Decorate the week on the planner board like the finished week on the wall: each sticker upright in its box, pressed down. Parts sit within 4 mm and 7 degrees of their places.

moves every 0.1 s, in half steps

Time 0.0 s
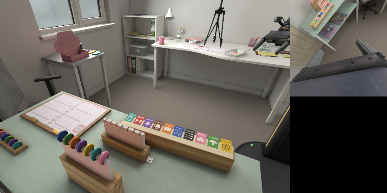C531 R657560464428561467464509593110e715463429

R500500498
B500498500
B500494500
B501488500
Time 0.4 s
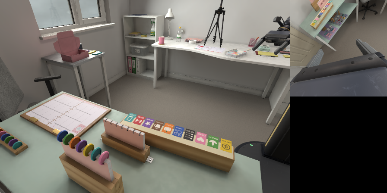C531 R656560465428561467464509593110e714463429

B501481500
B501475500
B501469501
B502464501
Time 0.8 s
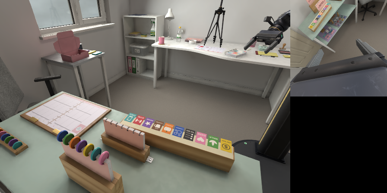C531 R645560470428561467464509593110e705463434

B502459500
B502454500
B502449501
B503444501
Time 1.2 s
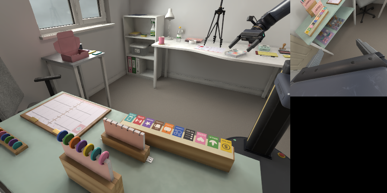C531 R626560479428561466464509593110e686463442

B503441501
B503438501
B503435500
B503432500
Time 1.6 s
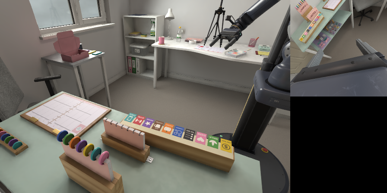C531 R600560491428561466464509593110e662463454

B503430501
B503429501
B503428501
B503428501
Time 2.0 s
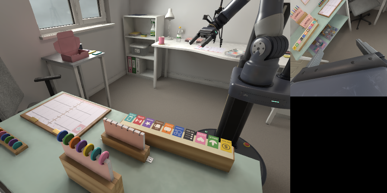C531 R571560504428561466464509593110e633463467

B503429501
B504429501
B504431501
B503433500
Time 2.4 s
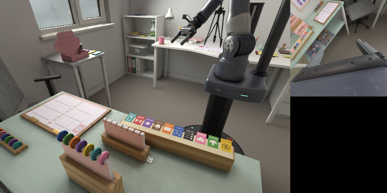C531 R543560517428561466463509593110e605463480

B502434500
B503438501
B503440501
B503444501
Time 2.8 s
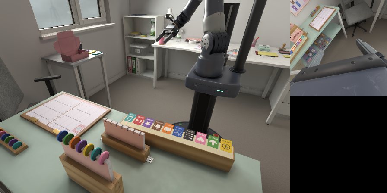C531 R518560528428561466463509593110e579463492

B502449501
B502454500
B502459500
B502463501
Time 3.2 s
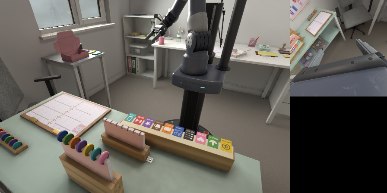C531 R502560536429561466463509593110e560463501

B501469501
B501475500
B501481500
B501487500
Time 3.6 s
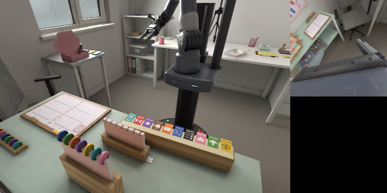C531 R490561541429561465463509592110e550463506

B500493500
hold
hold
hold
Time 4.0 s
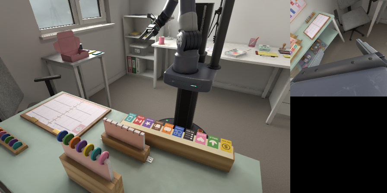C531 R490560541429561466463509592110e548463507

hold
hold
E508501
E530504
E562509
